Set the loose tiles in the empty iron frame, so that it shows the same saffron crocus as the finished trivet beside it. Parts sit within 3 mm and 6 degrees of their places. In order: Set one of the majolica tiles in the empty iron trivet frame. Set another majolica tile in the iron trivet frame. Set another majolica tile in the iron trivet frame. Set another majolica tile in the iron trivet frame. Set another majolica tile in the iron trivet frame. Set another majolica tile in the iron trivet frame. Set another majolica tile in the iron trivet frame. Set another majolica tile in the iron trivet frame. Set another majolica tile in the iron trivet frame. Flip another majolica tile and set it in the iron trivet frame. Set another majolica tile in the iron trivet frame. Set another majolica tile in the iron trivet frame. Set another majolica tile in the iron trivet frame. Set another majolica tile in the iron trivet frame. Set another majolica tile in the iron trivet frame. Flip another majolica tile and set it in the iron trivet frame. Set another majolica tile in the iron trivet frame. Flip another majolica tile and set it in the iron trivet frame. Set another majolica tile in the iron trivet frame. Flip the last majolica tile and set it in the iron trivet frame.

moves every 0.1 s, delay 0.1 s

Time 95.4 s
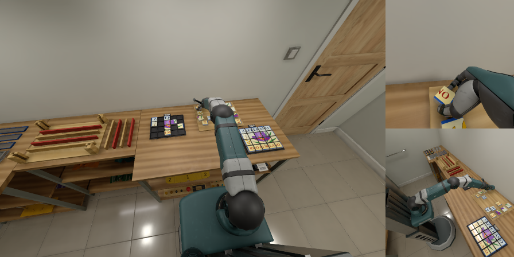C551 R515692467460590520543499590025t515519624i515574626m506544571e532602353 E492551

R495499500494470476500m500500497
R495499499497469476500
R494500499500468477500m500500497
R494500498503469478500
R496499498504471480500m500500497
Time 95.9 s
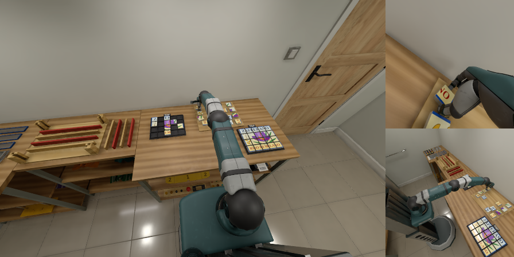C551 R514691466499600500491500600025t515519624i515574626m506544567e530612354 E492551

R498493499503482487500
R498487497
R492484486501500501500m500501498
R484485470501501503500
R477487454501502505500
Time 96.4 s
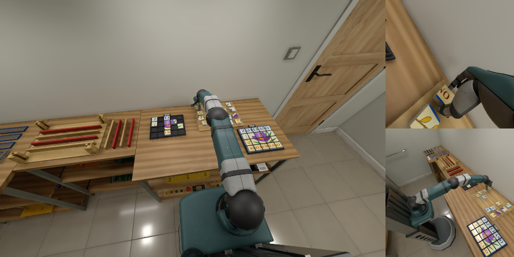C551 R512687464517598507464500593025t515519624i515574626m506544564e528603353 E492551

R473490445501502506500
R471494441501501506500
R470496440500501507500
R469499440500501507500
R470502441500500507500
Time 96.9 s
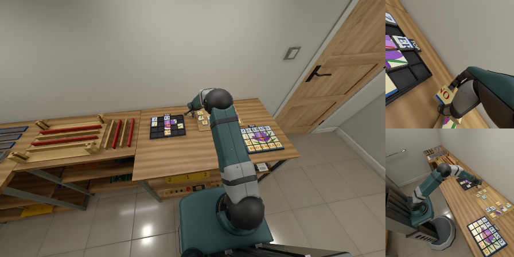C551 R498682436506599510467493594025t515519624i515574626m506545562e522573341 E492551

R470505441499499507500
R471507443499499507500
R476509454499499506500
R482509468499499504500
R489506483
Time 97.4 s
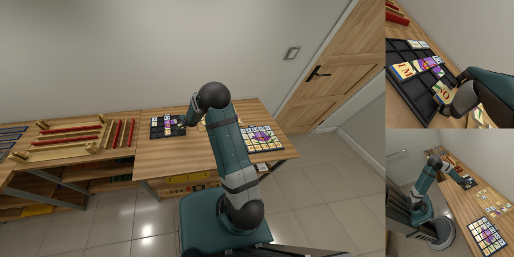C551 R483685407494599511467488594025t515519624i515574626m506545562e516562332 E492551

hold
hold
hold
hold
hold
hold
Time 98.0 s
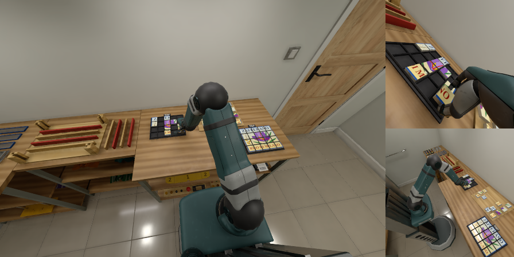C551 R480686403492599510467488593025t515519624i515574626m506545562e514562331 E492551

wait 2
R499504500500501501500
R500507500
R500508500
R500507500t500508499i501491499
R500504500t500503500i500497500
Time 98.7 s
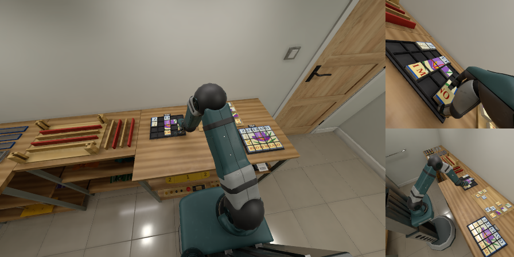C551 R480689403492599510468488594025t515519624i515574626m506545562e514563332 E492551

Rt500499500i500501500
R500500500t500497500i500503500
Rt500496500i500504500
hold
Rt500499500m500499503
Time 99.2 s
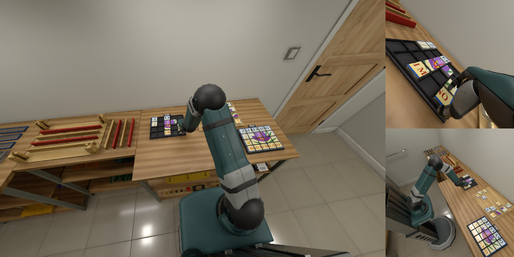C551 R480690403492599510468488594031t515515624i515578626m506545562e513564332 E492551

Rm500499506
Rt500498500i500502500
R501496500m500500506
R503492500500501500500t500495500i500505500m500500506
R517491503499507503500
